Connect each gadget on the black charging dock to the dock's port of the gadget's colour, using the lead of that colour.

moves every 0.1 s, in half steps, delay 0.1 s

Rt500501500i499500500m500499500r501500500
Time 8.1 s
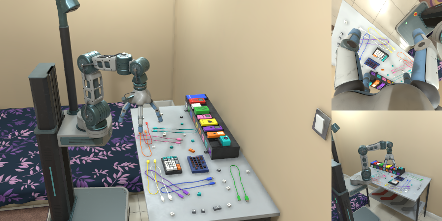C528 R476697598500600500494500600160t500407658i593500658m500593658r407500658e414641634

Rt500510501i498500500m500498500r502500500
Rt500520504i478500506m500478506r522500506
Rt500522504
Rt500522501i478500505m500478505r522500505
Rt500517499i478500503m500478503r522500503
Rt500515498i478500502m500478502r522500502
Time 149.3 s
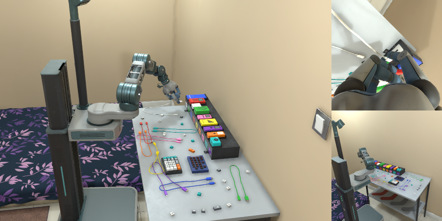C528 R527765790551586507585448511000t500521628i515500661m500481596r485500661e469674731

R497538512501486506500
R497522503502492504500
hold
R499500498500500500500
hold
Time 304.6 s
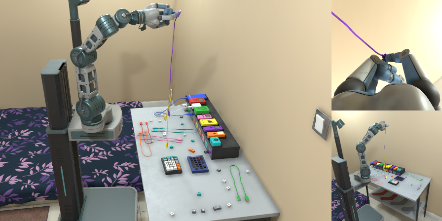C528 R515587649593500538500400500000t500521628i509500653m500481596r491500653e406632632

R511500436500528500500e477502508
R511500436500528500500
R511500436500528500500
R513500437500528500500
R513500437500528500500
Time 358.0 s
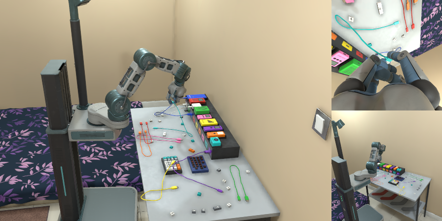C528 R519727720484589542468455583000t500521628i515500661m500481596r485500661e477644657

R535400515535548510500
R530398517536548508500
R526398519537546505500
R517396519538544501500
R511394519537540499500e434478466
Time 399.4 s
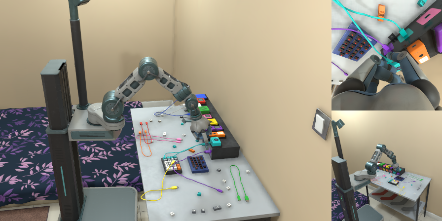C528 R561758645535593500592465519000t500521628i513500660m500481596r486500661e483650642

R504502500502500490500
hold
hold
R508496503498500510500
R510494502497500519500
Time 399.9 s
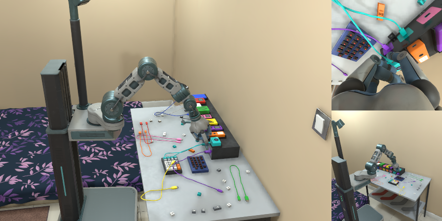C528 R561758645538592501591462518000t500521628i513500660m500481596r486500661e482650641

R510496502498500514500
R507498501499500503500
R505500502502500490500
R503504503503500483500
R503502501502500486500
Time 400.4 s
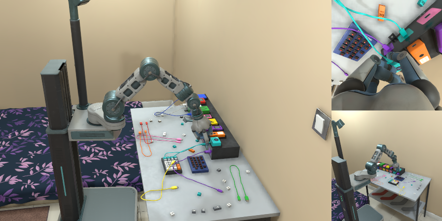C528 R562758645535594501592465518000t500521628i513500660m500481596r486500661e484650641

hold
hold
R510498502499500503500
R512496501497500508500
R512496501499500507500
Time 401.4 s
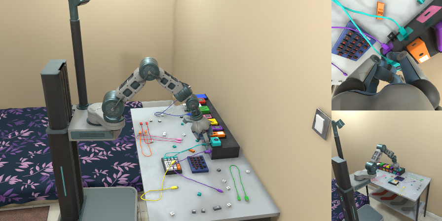C528 R563758645537593501591464518000t500521628i513500660m500481596r487500661e484651641

R510498502500500500500
R510498502501500502500
hold
R510500502
hold
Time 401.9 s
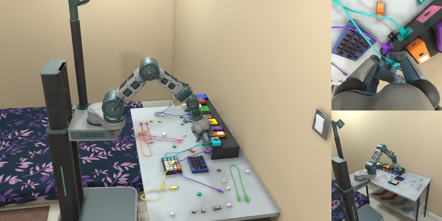C528 R563758645536593501592465518000t500521628i513500660m500481596r487500661e484651642

R512498501
R512498501499500498500
Ri496500497r503500497
Rr502500497
Ri496500496r501500497
Ri493500495r504500496
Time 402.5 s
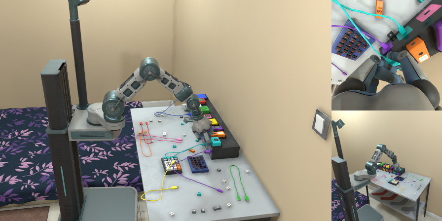C528 R564758645536593501592465518000t500521628i514500659m500481596r485500660e485651642

R503500501i490500494r509500494
R500500500i487500493r514500493
R497500499
Ri496500499r507500499
Ri493500499r510500498
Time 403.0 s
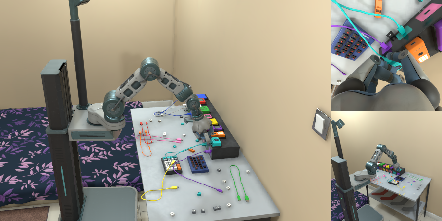C528 R564758646536593501592464518000t500521628i513500658m500481596r486500658e484651642

Ri490500498r510500498
Rr513500496
Ri485500494r516500492
Ri492500497r506500496
Ri494500496r498500498
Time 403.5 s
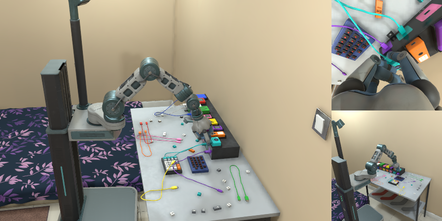C528 R564758645536593501592464518000t500521628i514500661m500481596r487500661e484651642

Ri498500497r492500500
Ri502500499r491500500
Ri504500499r490500501
Ri506500501r498500501
Rr503500500
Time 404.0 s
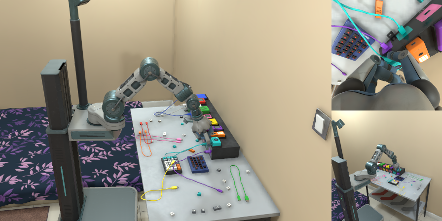C528 R564758645536593501592464518000t500521628i515500659m500481596r477500660e484651642

Ri503500500r505500499
Ri501500499r503500498
Ri501500498r501500497
hold
hold
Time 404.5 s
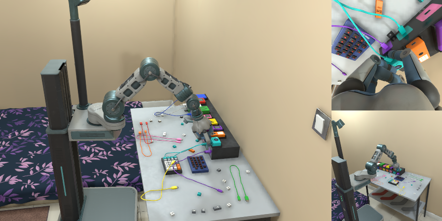C528 R564758645536593501592464518000t500521628i519500658m500481596r481500659e484651642

hold
R490502498507496490500r499500500
R482504495512492479500
R478502490513494476500
R481502493512494479500
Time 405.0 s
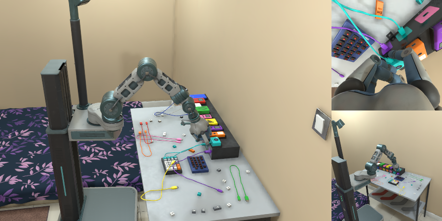C528 R561758645547588508586453519000t500521628i520500658m500481596r480500658e480650637

R490502498507496486500
R495500498
hold
hold
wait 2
Ri491500500r509500500
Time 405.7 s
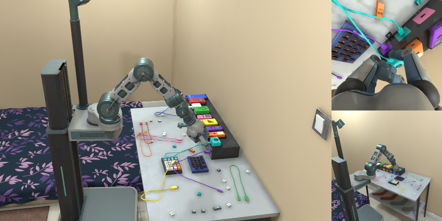C528 R560758644552585511583447519000t500521628i520500658m500481596r480500658e478649635

hold
Ri491500500
Rr505500499
hold
hold
Ri498500499r503500500
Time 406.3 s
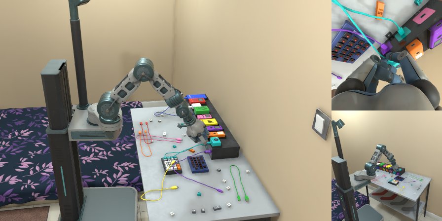C528 R560758644552585511583447519000t500521628i510500658m500481596r489500658e478649635

Ri497500498r505500499
Ri496500497r506500499
Rr507500498
Ri494500496
Ri493500496r505500496
Ri491500496r503500497
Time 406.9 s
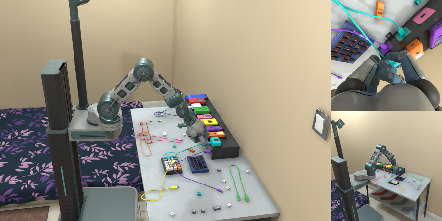C528 R560758644552585511583447519000t500521628i511500658m500481596r492500658e478649635

R501500502500502500500i490500496r500500498
R502502505500508500500
R506502508500508500500
R510500507
R512498503500502500500
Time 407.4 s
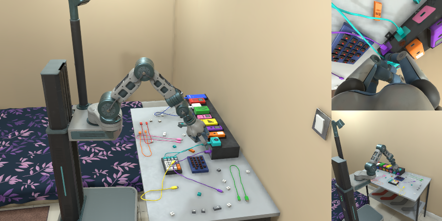C528 R560759645552585509584448515000t500521628i508500657m500481596r488500658e478649637

R514498502
R514500502i503500501r504500499
Ri505500502r506500499
Ri507500502r509500498
Ri506500502r509500498
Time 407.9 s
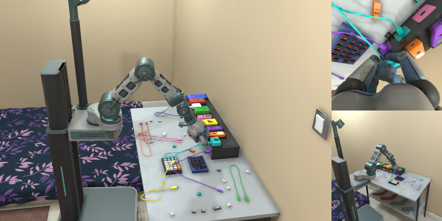C528 R561759645551586509584448514000t500521628i510500658m500481596r490500658e479650637

Rr509500497
R509498505i501500502
R502498505
R500498504
hold
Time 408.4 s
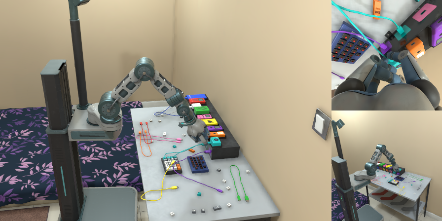C528 R561758645552585509584448514000t500521628i514500660m500481596r493500658e478649637

Ri494500497r497500499
Ri490500494r491500501
Ri489500494
R503500501i503500499r491500500
Ri510500501r491500500
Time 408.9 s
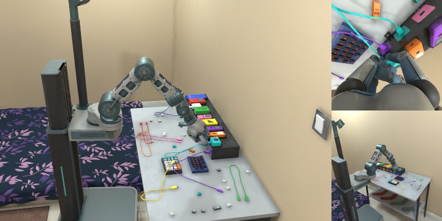C528 R561758646552585509584448515000t500521628i508500656m500481596r485500659e479649637

Ri512500503r492500500
Ri513500504r496500500
Ri505500501r500500499
Ri501500499r502500499
hold
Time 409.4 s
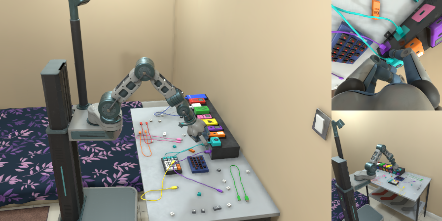C528 R561758645552585509584447515000t500521628i520500658m500481596r480500658e479649637

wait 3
R491480500
R479462503500498500500
R461462515500488500500
R443480530500474500500
R429500541500466500500
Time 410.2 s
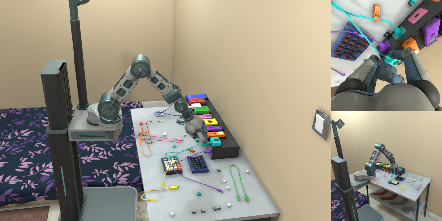C528 R555752648551585512583447520000t500521628i520500658m500481596r480500658e470644636

R418512548502462499500
R416516551502460499500
R416516553501458502500
R416516553501458502500
R416518551500458500500
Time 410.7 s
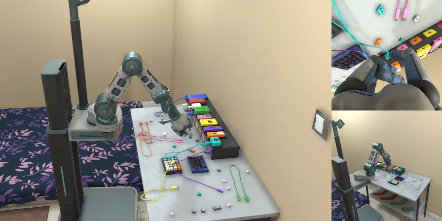C528 R533755661544585529570447547000t500521628i520500658m500481596r480500658e462642635

R416516551500458500500e482502499
R416516553501460502500e481502502
R416516553501460502500
R416518553501458502500
R418516552501458502500e493508510
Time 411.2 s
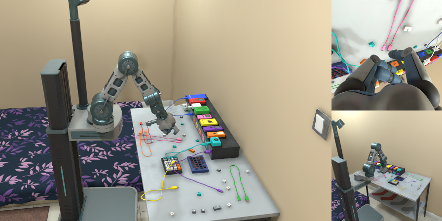C528 R510760676530585543548447570000t500521628i520500658m500481596r480500658e459642636

R418516552500460500500e485510511
R417516555500460500500e485512520
R417516555501458502500e488512521
R417516555501458502500e496512526
R418516552502460499500e498510529
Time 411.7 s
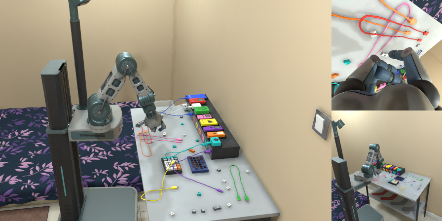C528 R488764690512585552518447583000t500521628i520500658m500481596r480500658e456644642

R425516552500462500500e505508535
R431512546500466500500e508506536
R447510537501472502500e509506529
R462508524501480502500
R479504512
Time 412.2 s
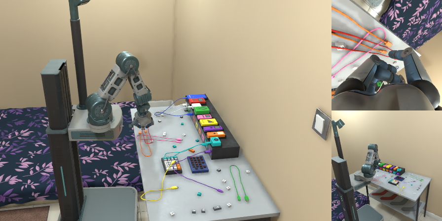C528 R469768702496585553492447584000t500521628i520500658m500481596r480500658e457646650

hold
hold
hold
hold
hold
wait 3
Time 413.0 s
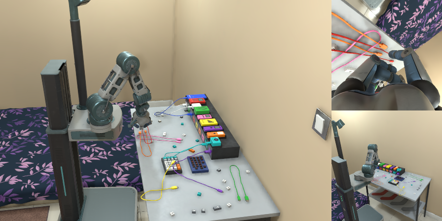C528 R468768703494585553491447584000t500521628i520500658m500481596r480500658e457646650

R490512518
R480522533
R476528539
R480528533499502498500
R486526522
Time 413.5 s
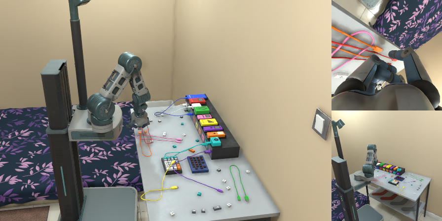C528 R463773710494585553491447584000t500521628i520500658m500481596r480500658e459650659

R493522510500502500500
R499520503
R503520497
R507514492
R514504487
